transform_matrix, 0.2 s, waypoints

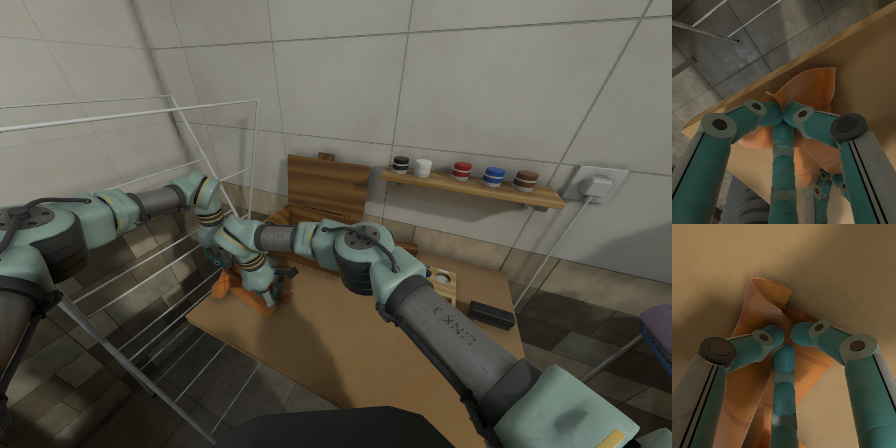R 538 150 18, 12 -12 -99, -73 66 -17, 8, tips 0 -9 147, 13 8 147, -10 6 147. L 630 292 66, 0 0 -100, 88 -48 0, 1, tips 0 8 147, 8 -5 146, -7 -5 147. Base. Head -3 33. Camera 116 -2 534, 83 -5 -55, -6 -100 0
right matrix: -0.670 -0.732 0.123 0.538 -0.743 0.659 -0.120 0.150 0.007 -0.172 -0.985 0.018; gripper: 0.008; thumb: 0.000 -0.009 0.147; index: 0.013 0.008 0.147; middle: -0.010 0.006 0.147
left matrix: 0.475 0.880 -0.001 0.630 0.880 -0.475 -0.002 0.292 -0.002 0.000 -1.000 0.066; gripper: 0.001; thumb: 0.000 0.008 0.147; index: 0.008 -0.005 0.146; middle: -0.007 -0.005 0.147
base: 0.000 0.000 0.000
head: -0.058 0.579

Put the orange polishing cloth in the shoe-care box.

right matrix: -0.670 -0.732 0.123 0.540 -0.742 0.659 -0.120 0.149 0.007 -0.172 -0.985 0.017; gripper: 0.000; thumb: 0.000 -0.003 0.146; index: 0.008 0.004 0.147; middle: -0.004 0.003 0.146
left gripper: 0.034; thumb: 0.000 -0.019 0.128; index: -0.023 0.013 0.119; middle: 0.027 0.015 0.117
